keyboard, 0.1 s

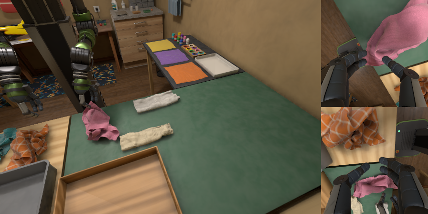R -576 448 452, 0 100 0, -32 0 95, 21, tips 0 -20 145, 12 19 147, -12 19 147. L -386 507 569, -1 100 3, -20 3 -98, 35, tips 0 27 146, 12 -25 146, -12 -25 146. Base. Camera 600, -3 70 72, 100 4 0

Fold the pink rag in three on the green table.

R> d4 f1 s2 z5 thumb 0 -2 0 index 0 2 0 middle 0 1 0 L> d3 r3 s3 x5 thumb 0 -4 -1 index 0 3 -1 middle 0 3 -1
